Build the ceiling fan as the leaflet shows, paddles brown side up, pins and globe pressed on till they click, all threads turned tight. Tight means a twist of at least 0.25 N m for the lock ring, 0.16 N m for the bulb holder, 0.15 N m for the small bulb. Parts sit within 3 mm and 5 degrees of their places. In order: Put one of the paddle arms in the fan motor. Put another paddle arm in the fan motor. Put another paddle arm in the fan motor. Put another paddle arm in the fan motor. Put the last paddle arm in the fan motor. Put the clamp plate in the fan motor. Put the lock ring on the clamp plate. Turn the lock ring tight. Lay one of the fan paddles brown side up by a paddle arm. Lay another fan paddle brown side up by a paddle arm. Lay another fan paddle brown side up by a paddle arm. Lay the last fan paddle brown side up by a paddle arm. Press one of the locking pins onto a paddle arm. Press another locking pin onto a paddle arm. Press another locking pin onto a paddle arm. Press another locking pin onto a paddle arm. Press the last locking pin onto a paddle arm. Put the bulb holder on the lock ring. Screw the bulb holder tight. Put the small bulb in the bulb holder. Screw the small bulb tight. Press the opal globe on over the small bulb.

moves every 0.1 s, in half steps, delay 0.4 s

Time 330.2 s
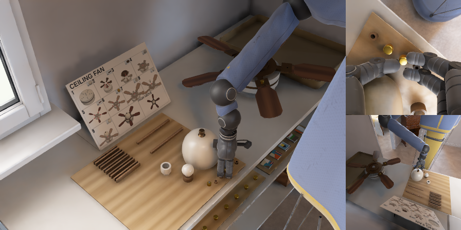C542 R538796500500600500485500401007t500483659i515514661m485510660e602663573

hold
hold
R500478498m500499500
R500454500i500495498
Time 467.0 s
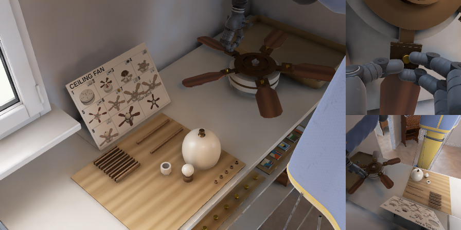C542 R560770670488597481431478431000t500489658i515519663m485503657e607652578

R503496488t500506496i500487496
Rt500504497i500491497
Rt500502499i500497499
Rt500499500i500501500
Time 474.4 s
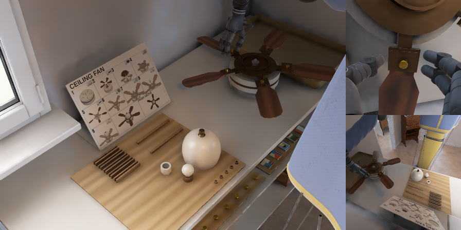C542 R561771668488598482431478431071t500453675i515546677m485546676e609650579

hold
Rm500499500
hold
Ri500497500m500498500
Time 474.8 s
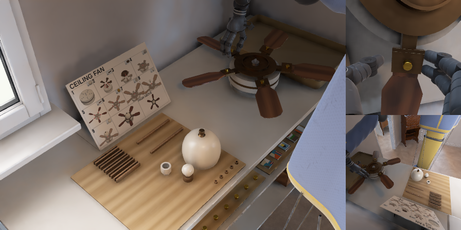C542 R563772669488598482431478431071t500453675i515546677m485546676e608652578

hold
R505496493
R508496495i500496499
R508498495
R508498497i500494499m500497500e502510498
Rm500496500
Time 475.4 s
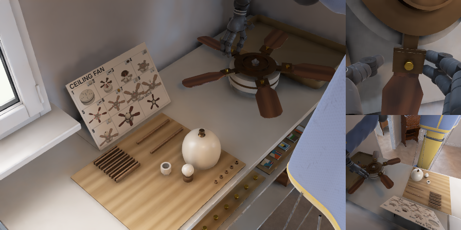C542 R563772669488598482431478431072t500453675i515547677m485547677e608652578

Ri500493500m500495500
Ri500492500
Ri500491500m500494500
Ri500490500
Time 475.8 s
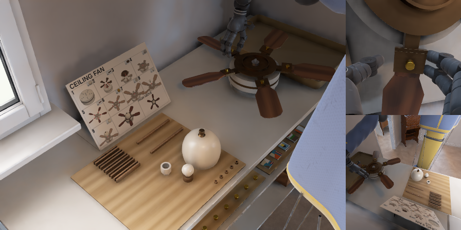C542 R563772670488598481431478431073t500453675i515549676m485548677e609652578

R508496495i500490499m500493500
R512498499i500489499
R512498501
R512498499i500489499m500494499
R512498497i500488499
Ri500487499
Ri500486499
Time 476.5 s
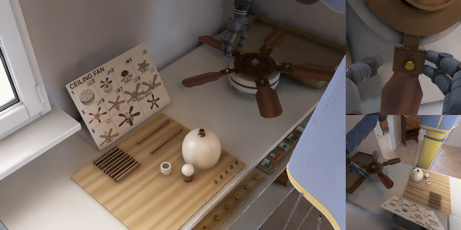C542 R563772670488597481431478431072t500453675i515548677m485547677e609652579

Ri500485498m500492499
R510498495i500484498
R503496490
R497492484i500483498
R497488484m500493499
R499480488m500496499
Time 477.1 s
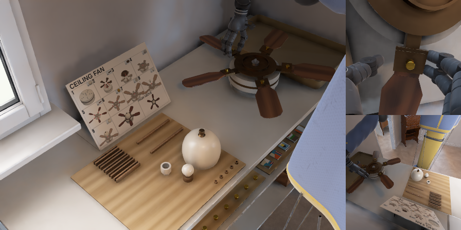C542 R564772671487597481431478431073t500453675i515549677m485547677e609653578

R503468492m500498499
R507460493i500492499m500502500
R510464495i500496499m500505501
R505472493i500507501m500506501
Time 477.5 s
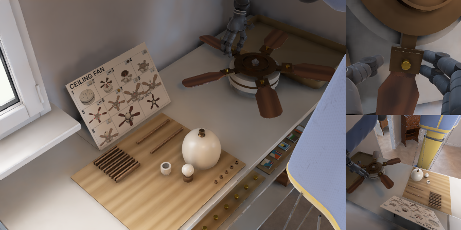C542 R563772669488598482431478431066t500453675i515542676m485540676e610651579

R503484492i500511501
Ri500510501
hold
hold
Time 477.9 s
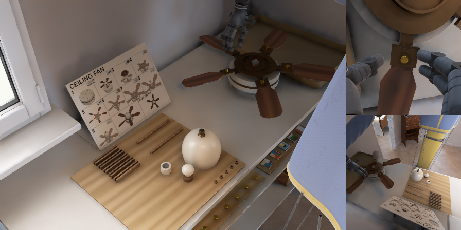C542 R563765670488598482431479431063t500453675i515534675m485542676e613644582

R503480490
R503464488
R500450482
R495448470
